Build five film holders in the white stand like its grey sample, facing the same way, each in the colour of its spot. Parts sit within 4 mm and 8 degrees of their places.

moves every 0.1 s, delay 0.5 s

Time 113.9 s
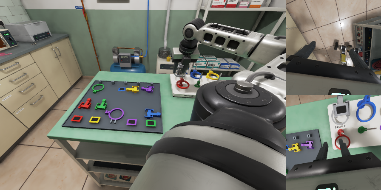C540 R544573385499596529600500503036e593528315 L371555210500600500557500582110e411496150 E445540

R467503483499482500500
R468503483499482500500
R469504483500483500500
R469505483500483500500e489505514
R468506483500482500500
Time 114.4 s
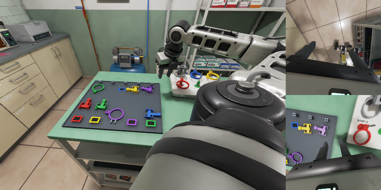C540 R523573374490596528594500534036e589528320 L371556210500600500557500582110e411496150 E445540

R468506484500482501500
R468507483500483501500
R468508482500483500500
R467509482500482500500
R466510481500483500500
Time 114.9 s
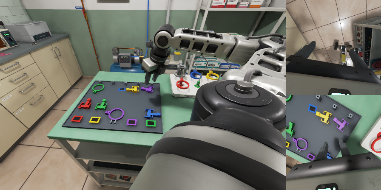C540 R506575364482596522578500563036e583529327 L371556210500600500557500582110e411496150 E445540

R464511480500483500500
R462512479499483500500
R460514478499484500500
R460515478500485500500
R465515481500488501500
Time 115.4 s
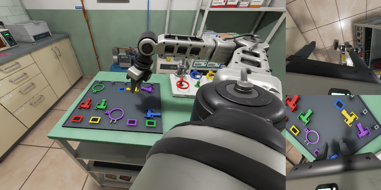C540 R488579355475596515552500585036e573531336 L371556210500600500557500582110e411496150 E445540

R473514486500492501500
R484513493
R492512498e492502502
R497508500e497498501
hold
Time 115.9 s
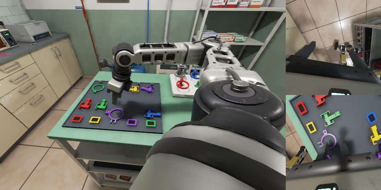C540 R467587343473596506524500597036e554534346 L371555210500600500557500582110e411496150 E445540

hold
R501500500
hold
hold
hold
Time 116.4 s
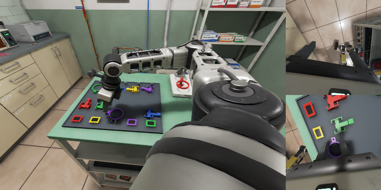C540 R459593339472596504517500599036e546536348 L371555209500600500557500582110e411496150 E445540

R497510501
R493519501501499500500
R493522501
R494518501
R497510500
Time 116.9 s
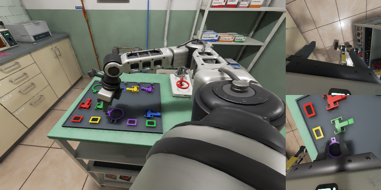C540 R459593339471596505517500599036e546536348 L371555210500600500557500582110e411496150 E445540

hold
R500500500
hold
hold
R500500500500500500464
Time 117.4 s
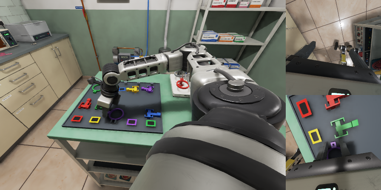C540 R456602340471596505516500599036e543539349 L371555210500600500557500582110e411496150 E445540

hold
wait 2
R500497500
R500493500
R500488500
R500485500
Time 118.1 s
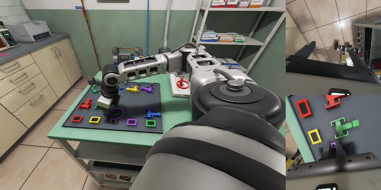C540 R456602340471596505516500599015e542539349 L371555210500600500557500582110e411496150 E445540

R500488500
R500494500
hold
R500500500
hold
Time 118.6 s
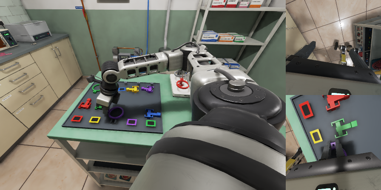C540 R456598340471596505516500599015e543539349 L371555210500600500557500582110e411496150 E445540

R502498501500501500500
R506493502
R515488505500503500500
R528487510500505500500
R539487513500507500500
R546487515500509500500
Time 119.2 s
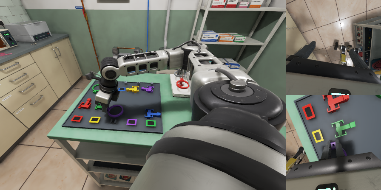C540 R456596340471596505516500599015e543538349 L371555210500600500557500582110e411496150 E445540

R549487516500511500500
R549487517500513500500
R549487517499514500500
R549487517499515500500
R550488517500515500500e536495466
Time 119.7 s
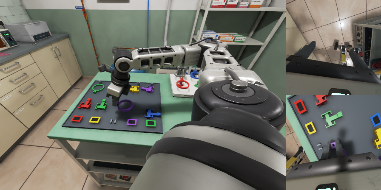C540 R470589345471596508525499597015e555535346 L371555210500600500557500582110e411496150 E445540

R550488517500516499500e532498466
R550488517500517499500
R550489517500517499500
R549490517500517500500
R549491517500518500500
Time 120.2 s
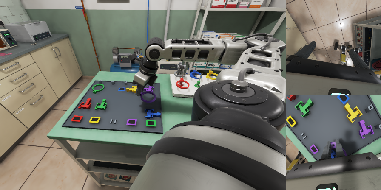C540 R497582354474595515549500587015e580529331 L371555210500600500557500582110e411496150 E445540

R549492516500518500500e513499473
R550492517500517500500e510503477
R550492517500517500500
R550493517500518499500
R550494516500517499500
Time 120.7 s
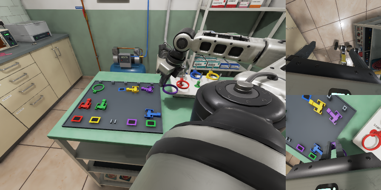C540 R524576363480595522574500567015e594527312 L371555210500600500557500582110e411496150 E445540

R551494516500517499500
R552495517501517500500
R552495517501516500500e501500496
R551496517500515500500e500503501
R551496517500514499500
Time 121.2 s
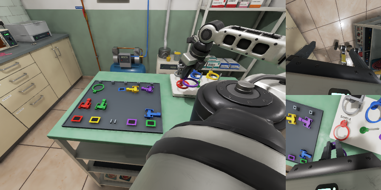C540 R552572373488596527592501539015e600527300 L371555210500600500557500582110e411496150 E445540

R550497516500513499500
R549497516500511499500
R544498514501509499500
R536499512501507499500
R526501508500505500500
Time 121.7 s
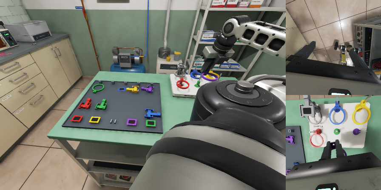C540 R580569382496595529599501510015e601526296 L371555210500600500557500582110e411496150 E445540

R515503505
R507504503500501499500
hold
hold
hold
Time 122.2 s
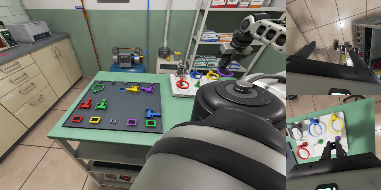C540 R603568389502595530600501493015e599526301 L371555210500600500557500582110e411496150 E445540

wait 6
R500502498
R499504497
R498505496
R499505496
R499505498
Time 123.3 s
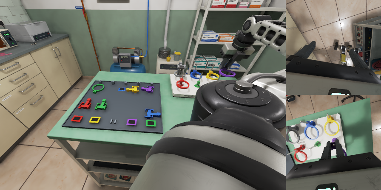C540 R606570390503595530600500491015e599526302 L371555210500600500557500582110e411496150 E445540

R499506499
R499506499
R500506500
R500506500
R500506500
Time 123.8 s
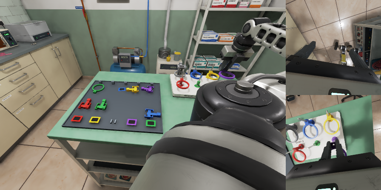C540 R605572388503595530600500491015e599526301 L371555210500600500557500582110e411496150 E445540

R500504500
hold
R500500500
hold
R500501500
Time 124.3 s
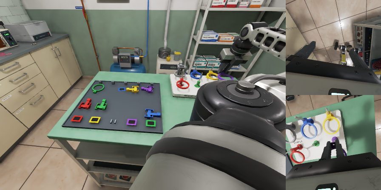C540 R605575388503595530600500491015e600527300 L371555210500600500557500582110e411496150 E445540

R500508500
R500516500
R501522500
R501523500
R500520500
R500514500
R500507500
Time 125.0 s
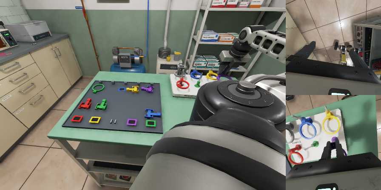C540 R605578388503595530600500491015e600528300 L371555210500600500557500582110e411496150 E445540

hold
hold
R500501500499500500521
hold
R500500500
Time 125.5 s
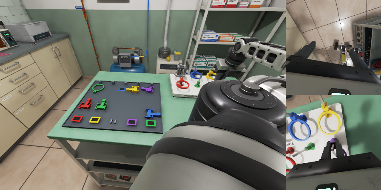C540 R605588388503595530600500491015e600532300 L371555210500600500557500582110e411496150 E445540

hold
R500494499
R500486497
R499476496
R499469494
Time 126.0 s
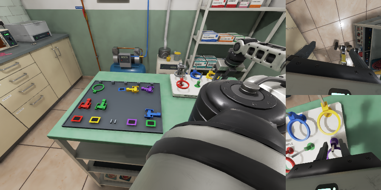C540 R605589388503596529600500491036e600532300 L371555210500600500557500582110e411496150 E445540

R494471495500498500500
R484479496500495500500
R472487498499491500500
R462493498499487500500
R452497498498482500500
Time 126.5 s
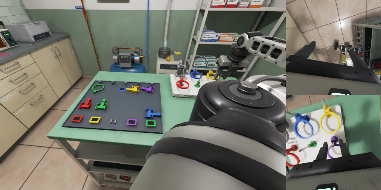C540 R605581387503596529600500491036e600529299 L371555210500600500557500582110e411496150 E445540

R446500497498478500500e497503510
R445501498498475500500e496505513
R448501498498474500500e495505515
R451501497497474500500
R453501497497474499500
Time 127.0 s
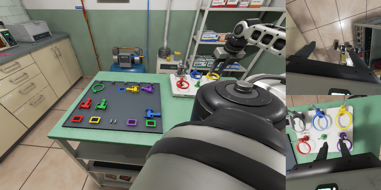C540 R591572385498596528600500507036e600526298 L371555210500600500557500582110e411496150 E445540

R455501497498474499500
R457501498498475499500
R459501498498475499500
R460501497499474499500
R460502497499474499500
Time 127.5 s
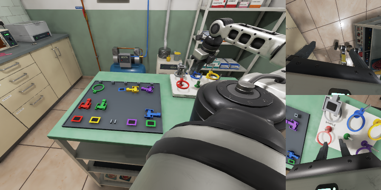C540 R563573383488597520585500552036e598527305 L371556210500600500557500582110e411496150 E445540

R461502498499475498500
R462502498499475498500
R463502498499474498500
R464503497500474498500
R463503498500475498500
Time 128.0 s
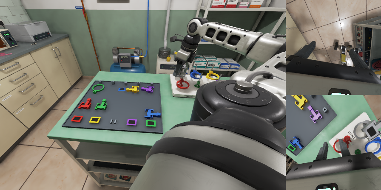C540 R540573382483598510551500586036e592528317 L371556210500600500557500582110e411496150 E445540

R472503499500481498500
R487502499500491499500
R498500499
hold
hold
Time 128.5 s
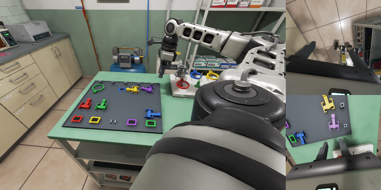C540 R519575380484599500504500600036e581529330 L371556210500600500557500582110e411496150 E445540

R484502500500489499500
R469504499500478498500
R462505498501474498500
R462504498501474498500
R462504499501474498500
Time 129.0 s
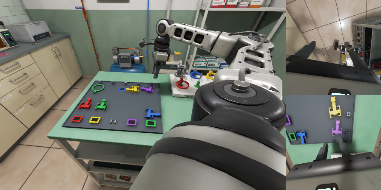C540 R514575380486599498491501600036e576530334 L371556210500600500557500582110e411496150 E445540

R462505499501475498500
R461506499502475499500
R460506499502474499500e463502512
R459507499502474499500e461500510
R457507499503474499500
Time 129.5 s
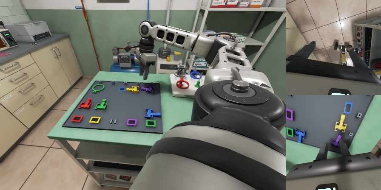C540 R497577379491599494452501588036e564532342 L371555210500600500557500582110e411496150 E445540

R455508499503475499500
R453508499502475499500
R449510499502474500500
R446510499503474500500
R447511498503478500500
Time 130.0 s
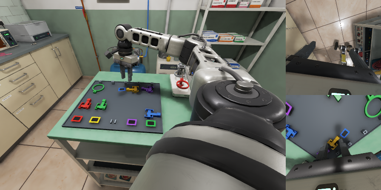C540 R475580379497600494417501555036e543534349 L371555210500600500557500582110e411496150 E445540

R451510499502481501500
R461510500502486501500
R472511500502491501500
R485513500
R495513500500499500500
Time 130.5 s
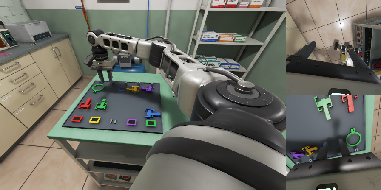C540 R448585378500600497401501510036e516536349 L371555210500600500557500582110e411496150 E445540

R500508501
hold
R500500500
hold
hold
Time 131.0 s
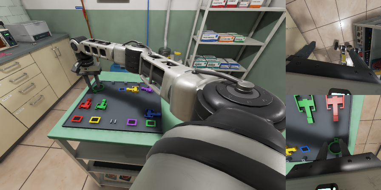C540 R432592377500600499400500491036e495537342 L371555210500600500557500582110e411496150 E445540

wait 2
R498504501501506500500
R495508502501513500500
R493513501500515500500
R494516501500514500500
R497518501501508500500
R499517501
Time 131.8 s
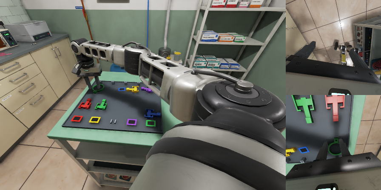C540 R432593377500600499400500491036e495538342 L371555210500600500557500582110e411496150 E445540

R500511500
hold
hold
hold
R500500500500500500464
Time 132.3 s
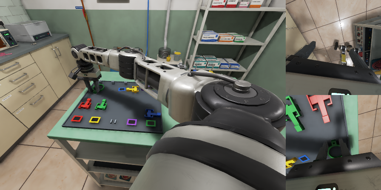C540 R430600378500600500401500513036e490541339 L371555210500600500557500582110e411496150 E445540

hold
hold
R500500500
R500497500
R500492500
R500488501
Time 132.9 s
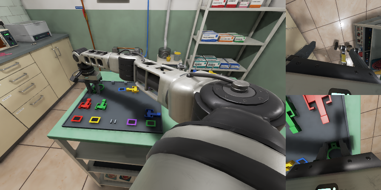C540 R430603378500600501401500513029e490542338 L371555210500600500557500582110e411496150 E445540

R500485500
R500488500
R500494500
hold
hold
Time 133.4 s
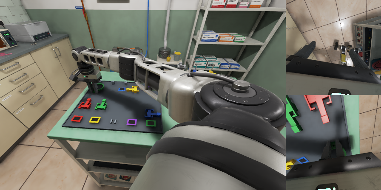C540 R430601378500600501401500513015e490542338 L371555210500600500557500582110e411496150 E445540

hold
R504495501500502500500e507494504
R511489501500504500500
R525486502500509500500
R538486504499514500500
R547487505499519500500
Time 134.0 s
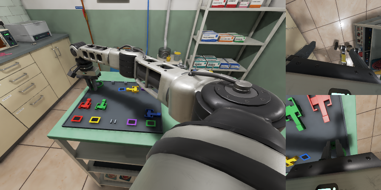C540 R430597378500600501401500513015e491540339 L371555210500600500557500582110e411496150 E445540

R549487504499522500500
R547488504499523500500
R544489504499524500500
R541490504500524499500
R539490504500524499500
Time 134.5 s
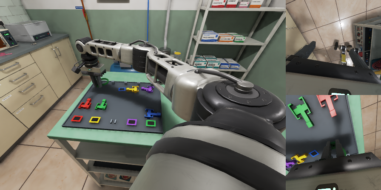C540 R440591379500600501403500526015e504537346 L371555210500600500557500582110e411496150 E445540

R537491504499523500500
R536491504499523500500
R534492503500523500500
R533492503500523500500
R533492503499523500500
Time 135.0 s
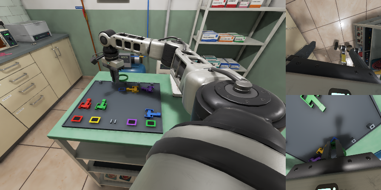C540 R464585382500600501423500564015e529536350 L371555210500600500557500582110e411496150 E445540

R533493503499524499500
R533493503500524499500
R532493503500523500500
R532494503500523500500
R532495504500523500500
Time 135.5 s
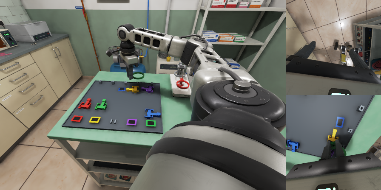C540 R484580384500600500458499591015e546534348 L371555210500600500557500582110e411496150 E445540

R532494504500523500500
R532494503500523500500
R532495503499523500500
R532496503499524500500
R532496503500524499500
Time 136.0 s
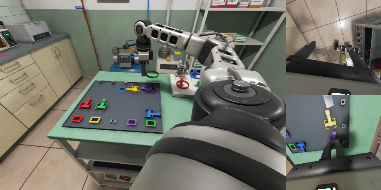C540 R501576385500600500502500600015e559532344 L371555210500600500557500582110e411496150 E445540

R533495503500523499500
R534496503500523500500e517500489
R534496504500523500500
R535496504500523500500
R536496504500523499500
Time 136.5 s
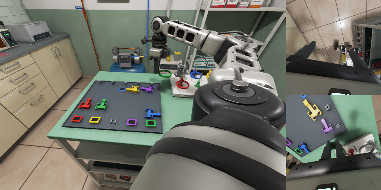C540 R519574387500600499545501589015e570530338 L371555210500600500557500582110e411496150 E445540

R538497503500524499500
R539497504500524500500
R541497504500523500500
R543497504500523500500e510502489
R546497505501523500500
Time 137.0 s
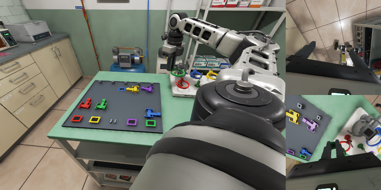C540 R538571389500600499579501561015e579529332 L371555209500600500557500582110e411496150 E445540

R547498505500522499500
R543498504500517499500
R534499503500512499500
R523502502500508500500
R512504501500504500500
